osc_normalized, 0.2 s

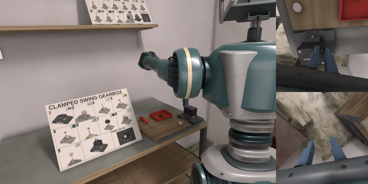R 390 -228 180, -1 0 -100, -2 100 0, 40. L 485 105 97, 1 0 -100, 96 29 1, 13. Base. Camera -549 346 530, 95 6 -30, 5 -100 -6

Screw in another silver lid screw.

[0.000, 0.000, 0.000, 0.000, 0.000, 0.000, 0.28, 0.000, 0.000, 0.000, 0.000, 0.000, -0.651, 0.87, 0.000, 0.000, 0.000]
